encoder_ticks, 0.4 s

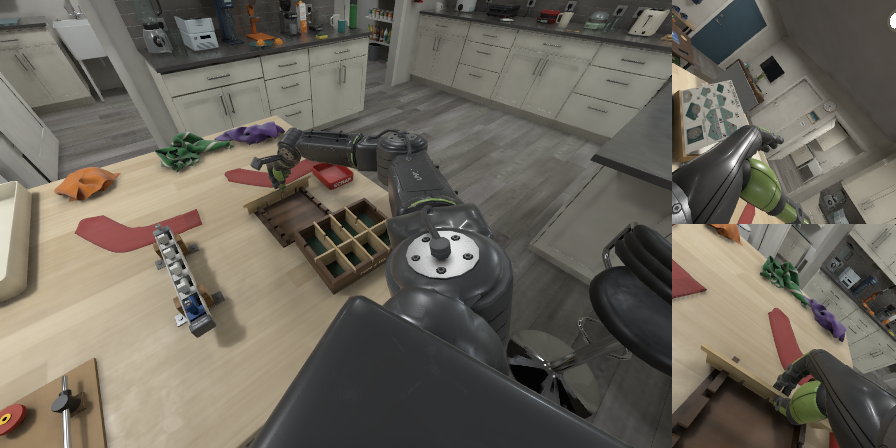R joints 68 64 -78 65 67 -44 29, 581 -530 60, 0 0 -100, 95 -33 0, 3, tips 15 39 124, 24 56 126, 7 57 125, -10 41 65, -22 39 59. L joints 62 26 -22 133 14 -91 128, 506 139 530, 73 -67 8, -68 -74 2, 96, tips 15 12 123, 21 -106 124, 4 -106 125, -13 -107 122, -28 -104 102. Torso joints 461. Base. Head -57 46. Camera 67 -70 585, 37 -58 -73, -84 -54 0
2817,2771,1162,2789,2814,1542,2374,3,15,39,124,24,56,126,7,57,125,-10,41,65,-22,39,59,2755,2345,1797,3559,2203,1013,3499,96,15,12,123,21,-106,124,4,-106,125,-13,-107,122,-28,-104,102,461,0,0,2048,1396,2575

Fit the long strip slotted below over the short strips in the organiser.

2856,2789,1162,2814,2823,1499,2368,0,16,48,121,22,49,123,6,50,123,-10,41,61,-20,39,55,2754,2346,1798,3560,2203,1013,3499,96,15,12,123,21,-106,124,4,-106,125,-13,-107,122,-28,-104,102,461,0,0,2048,1397,2575
